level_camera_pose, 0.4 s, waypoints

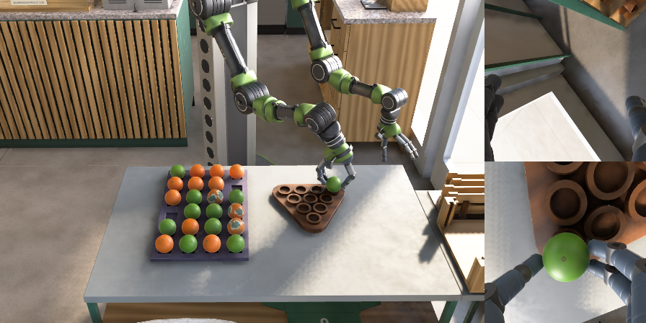R 292 963 1211, 0 100 0, -89 0 45, 44, tips 0 -31 145, 12 31 146, -12 30 146. L 600 1077 1506, 35 82 -44, -51 57 65, 126, tips 0 75 145, 12 -74 147, -12 -74 147. Camera 1781, -1 59 81, 100 1 0
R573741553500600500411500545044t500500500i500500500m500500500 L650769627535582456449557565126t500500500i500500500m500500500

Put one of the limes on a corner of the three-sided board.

R572738553500600500411500545048t500498500i500503500m500503500 L650769626534583456449556565126
